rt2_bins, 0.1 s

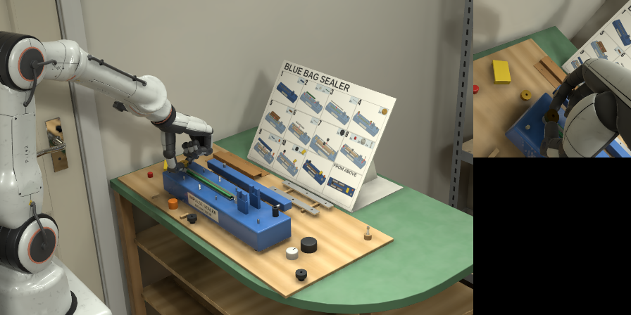R 584 211 77, 2 0 -100, 96 27 2, 7, tips 21 46 155, 27 86 157, 9 63 99, -14 58 88, -31 58 79. Base. Camera -321 -1293 960, 52 73 -44, 80 -60 -5

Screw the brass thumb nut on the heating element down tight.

0 128 128 128 128 128 128 244 127 121 130 128 135 130 128 128 128 128 128 128 128 128 128 128 128 128
